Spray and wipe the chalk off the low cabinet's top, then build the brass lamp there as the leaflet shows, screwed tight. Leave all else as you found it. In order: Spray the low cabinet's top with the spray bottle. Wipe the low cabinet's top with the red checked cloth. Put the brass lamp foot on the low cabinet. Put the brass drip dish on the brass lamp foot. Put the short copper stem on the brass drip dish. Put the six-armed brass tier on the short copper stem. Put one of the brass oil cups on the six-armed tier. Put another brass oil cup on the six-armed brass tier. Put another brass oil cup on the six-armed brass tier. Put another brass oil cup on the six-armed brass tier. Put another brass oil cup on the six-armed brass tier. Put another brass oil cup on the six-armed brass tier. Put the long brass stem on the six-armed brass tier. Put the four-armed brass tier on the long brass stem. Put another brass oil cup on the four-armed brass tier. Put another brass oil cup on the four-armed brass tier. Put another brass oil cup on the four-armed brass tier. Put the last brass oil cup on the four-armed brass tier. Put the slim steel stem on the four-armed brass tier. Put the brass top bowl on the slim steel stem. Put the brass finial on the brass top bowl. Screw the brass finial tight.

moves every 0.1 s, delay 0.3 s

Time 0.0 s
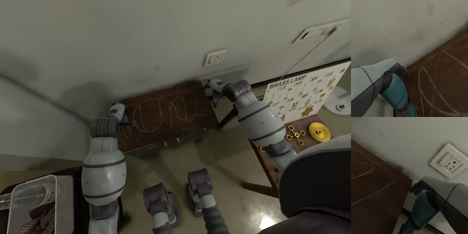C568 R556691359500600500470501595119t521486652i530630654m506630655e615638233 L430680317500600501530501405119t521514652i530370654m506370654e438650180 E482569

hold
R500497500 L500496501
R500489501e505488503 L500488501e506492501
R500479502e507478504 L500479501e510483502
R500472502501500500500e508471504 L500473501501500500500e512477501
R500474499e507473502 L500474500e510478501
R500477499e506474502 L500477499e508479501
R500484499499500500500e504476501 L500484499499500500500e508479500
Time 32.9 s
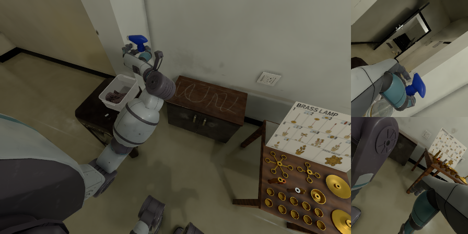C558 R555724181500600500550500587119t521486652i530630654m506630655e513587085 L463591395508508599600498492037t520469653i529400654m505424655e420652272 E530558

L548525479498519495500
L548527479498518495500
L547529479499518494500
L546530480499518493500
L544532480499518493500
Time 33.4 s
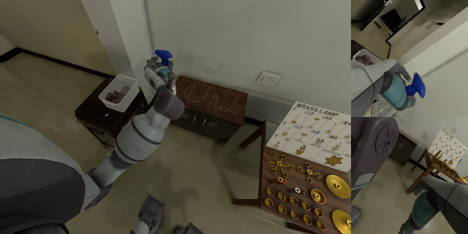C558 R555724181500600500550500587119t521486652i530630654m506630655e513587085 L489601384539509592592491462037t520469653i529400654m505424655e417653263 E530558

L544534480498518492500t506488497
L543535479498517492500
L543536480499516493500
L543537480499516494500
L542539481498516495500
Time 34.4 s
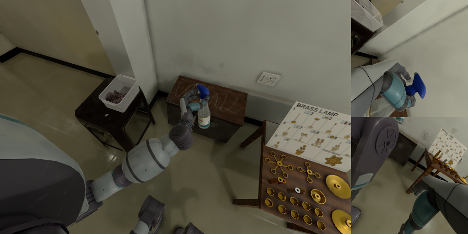C558 R555724181500600500550500587119t521486652i530630654m506630655e513587085 L535634363582499557555474420037t520469653i530400655m505424655e412653253 E530558

L540541483498513499500
L541542483499513499500
L541541483499512500500
L540542484498512500500t507488498i499507500e521503509
L540542484498512501500e517501522
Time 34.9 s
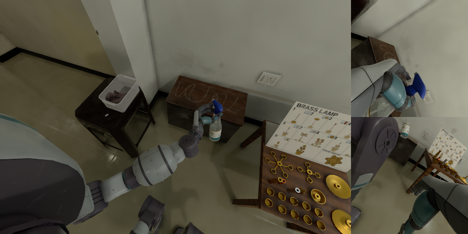C558 R555724181500600500550500587119t521486652i530630654m506630655e513587085 L556654353593496537535472411037t520469653i530400655m505424655e418654253 E530558

L539543484498512501500e515499533
L540542485499511502500e517498537
L539543485499511502500e520496541
L539543486499511503500e525495537
L536541487499510503500e528495530
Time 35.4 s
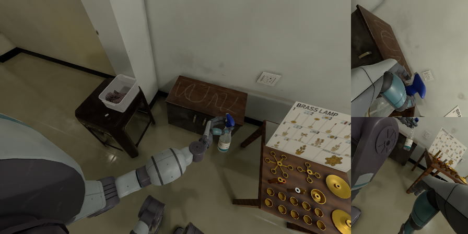C558 R555724182500600500550500587119t521486652i530630654m506630655e513587085 L577674344598496518516471405037t521469653i529400655m505424655e428655259 E530558

L530533489499508503500
L521524492499506502500
L511513496
L504505499499502501500
hold
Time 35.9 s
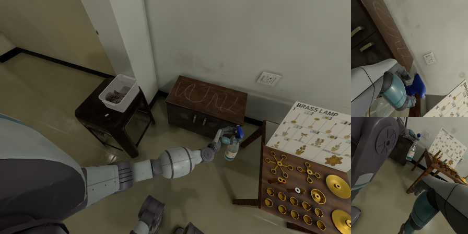C558 R555724181500600500550500587119t521486652i530630654m506630655e513587085 L595694336600499501500472404037t521469653i529400655m505424655e441653274 E530558

hold
hold
hold
hold
hold
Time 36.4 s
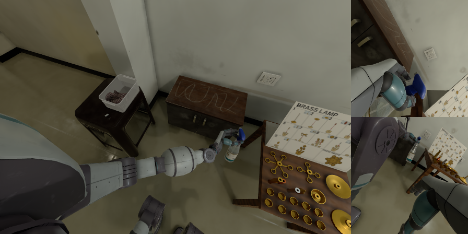C558 R555724182500600500550500587119t521486652i530630654m506630655e513587085 L598697334600500497497472404037t521469653i529400655m505424655e444653277 E530558

hold
hold
hold
hold
L500499500498500500500t507479495i499513498m501509496
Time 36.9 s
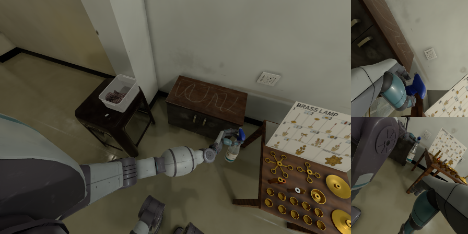C558 R555724181500600500550500587119t521486652i530630654m506630655e513587085 L598697334600500497497472404037t521469653i529400655m505424655e444653277 E530558

Lt508468489i500521496m501513494
L500499500499500500500t508466489i500523496m501514494
Lt507466488m501516493
Lm501517493
Li500516497
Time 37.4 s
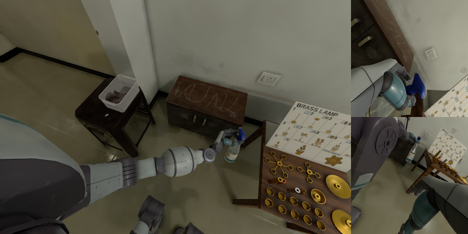C558 R555724181500600500550500587119t521486652i530630654m506630655e513587085 L598697334600500497497470404034t521467653i529403654m506424655e443653277 E530558

Li500515497m500518492
hold
hold
hold
hold
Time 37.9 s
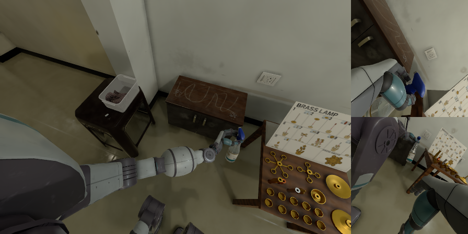C558 R555724181500600500550500587119t521486652i530630654m506630655e513587085 L598697335600500497497471404030t522465652i529407654m507423655e443653277 E530558

hold
L495500502499499500500t506471491i501514498m500516494
L488500504499497500500t505477494i501509499m500514495
L479500508499495500500t504481495i501506499m500512495
L473499510500494500500t504484496i500505499m501511495
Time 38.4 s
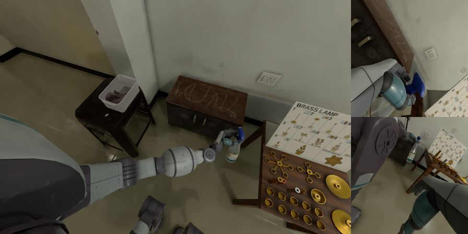C558 R555724181500600500550500587119t521486652i530630654m506630655e513587085 L598697335600500497497471404030t522465652i529407654m506423655e443653277 E530558

L470499512500494500500t506485496i500506499
L471499511499494499500t506486497i500507499m500510496
L477499509499495499500t506487497e484500497
L485499505t505488498i500507500
L492498503m501508497
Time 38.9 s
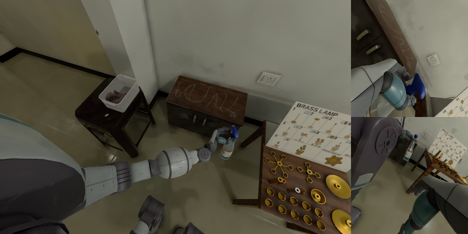C558 R555724182500600500550500587119t521486652i530630654m506630655e513587085 L588697339600501505505471404034t520467653i529402654m506423655e437654273 E530558

L497499501499499500500i500507499
Lt506487497
Li499507499
hold
Lt506488498
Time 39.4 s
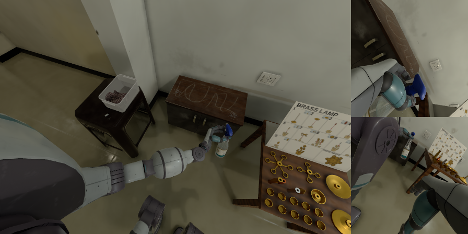C558 R555724181500600500550500587119t521486652i530630654m506630655e513587085 L581697342600500510509471405036t520469653i530401655m506424655e431654272 E530558

hold
Lt506478495i500513499m500510496
Lt507466489i500521497m501514494
Lt508464487i500523496m501515493
Lt508464487m501517492
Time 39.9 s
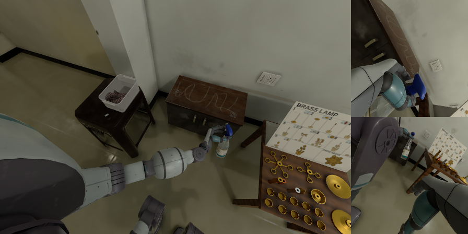C558 R555724181500600500550500587119t521486652i530630654m506630655e513587085 L581697342599500510510471405036t521469653i529401654m506425655e432654271 E530558

Lt507466488i500517497m500519492
Lm500520491
hold
hold
hold
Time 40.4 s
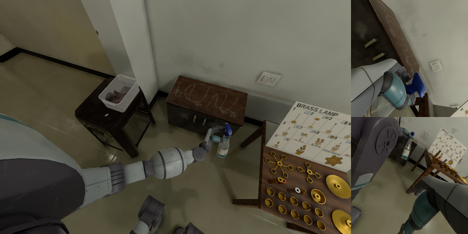C558 R555724181500600500550500587119t521486652i530630654m506630655e513587085 L581697342599500510510471405030t522465652i529407654m506423655e432654271 E530558

hold
hold
hold
L495499502500499500500
L489499504500498500500t506473491i500512498m501516493
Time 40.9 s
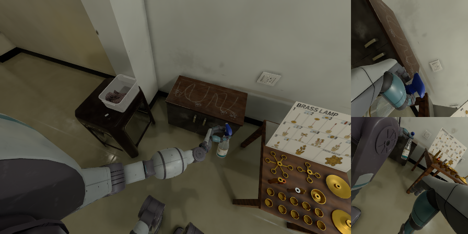C558 R555724181500600500550500587119t521486652i530630654m506630655e513587085 L581697342599500510510471405030t521465653i529407654m505423655e432654271 E530558

L481500508499496500500t505478494i500508499m501514494
L475499510499495500500t505482495i501506499m501513495
L472499511499494500500t505484496i501505499m501512495
L473499511500494500500t505486497
L479499509500495499500t505486497i500507499m501511496
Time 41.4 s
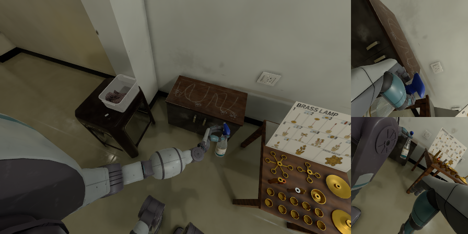C558 R555724181500600500550500587119t521486652i530630654m506630655e513587085 L577697344599500513512471405031t521466653i529406654m505423655e429654270 E530558

L486500506499496499500t505487497
L493499503m500510496e496499501
Lt505487497i499507499e498499502
L500499500500500500500i499507500
Lm501509497
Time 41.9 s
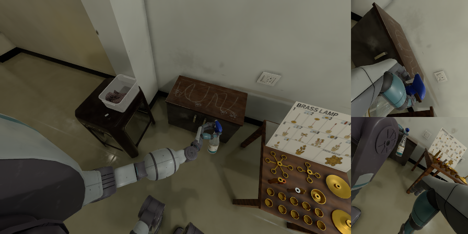C558 R555724181500600500550500587119t521486652i530630654m506630655e513587085 L566697349598500521521471407035t521468653i530402654m506424655e423653267 E530558

Lt506487498i500507500
hold
hold
Lt506478495i499513498m500511495
Lt507466489i499521496m500515493
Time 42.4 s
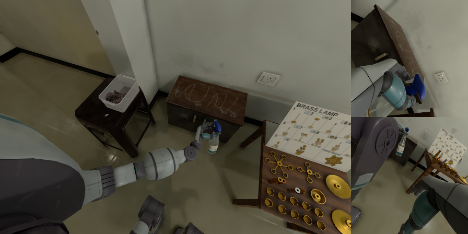C558 R555724181500600500550500587119t521486652i530630654m506630655e513587085 L565697349598500522521471407036t521469653i529401655m506425655e422653268 E530558

Lt507463487i500523496m501516492
Lt507463487m501518491
hold
Li500516497m501520491
Li500515497
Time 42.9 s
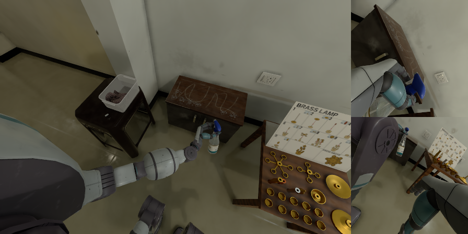C558 R555724181500600500550500587119t521486652i530630654m506630655e513587085 L565697349598500522521471407031t521466653i529406654m505425656e422653268 E530558

hold
hold
hold
hold
L495499502499499500500t506472491i500511498m500517492
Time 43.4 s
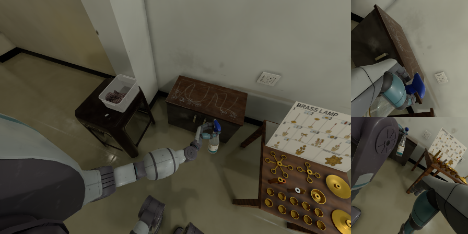C558 R555724181500600500550500587119t521486652i530630654m506630655e513587085 L565697349598500522521471407030t521466653i529408654m506424656e422653268 E530558

L490499504499498500500t505477494i500507499m500515493
L483499507499496500500t505481495i500505499m500514494
L478499509500494499500t504483496i501506499m501513494
L475500510500493500500t505484496i501507499
L477500510500494500500t504485497i500507500m501512495
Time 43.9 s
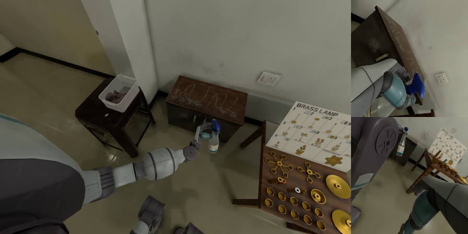C558 R555724181500600500550500587119t521486652i530630654m506630655e513587085 L563697350597500523522471407031t521466653i529406654m506424656e421653267 E530558

L482499508499495500500t505486497
L487499505499497499500m500511495
Lt505486497i500508499
Lm500510496
Lt505487497i500507499
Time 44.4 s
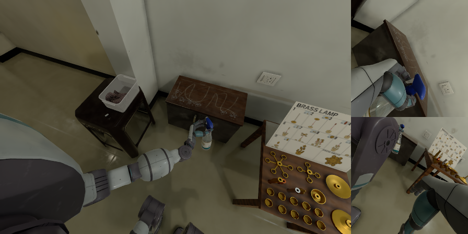C558 R555724181500600500550500587119t521486652i530630654m506630655e513587085 L552697355595501533531471409035t521468653i530402655m506425655e417653264 E530558

L500499500
hold
hold
Lm501509496
Lt506477495i499513499m501512495
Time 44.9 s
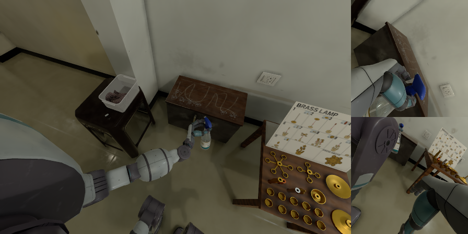C558 R555724181500600500550500587119t521486652i530630654m506630655e513587085 L551697356594500534532471410036t521469653i530401655m505425655e416653264 E530558

Lt507465489i499521497m501515493
Lt508462487i499523496m501517492
Lm501518491
Lt507465487i500517496m501519490
Li500515497m501520490
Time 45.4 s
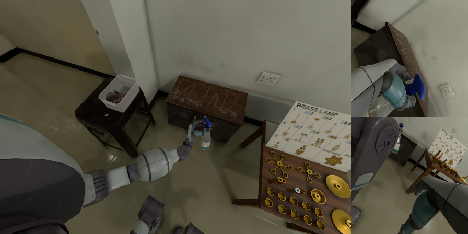C558 R555724181500600500550500587119t521486652i530630654m506630655e513587085 L551697356594500534532471410033t521468653i530404655m506425656e416653264 E530558

hold
hold
hold
L505499494499501500500t504472491i500511498m499517492
L511499487499503500500t503478494i500507499m499515493e501500502
